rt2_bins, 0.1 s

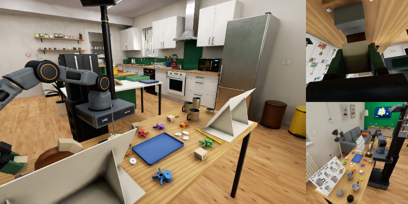R 247 -454 897, 9 59 -80, -98 17 2, 45. Base. Camera 918 -433 1286, -63 71 -32, 74 67 0

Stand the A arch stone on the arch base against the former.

0 128 130 122 128 128 128 167 128 128 128
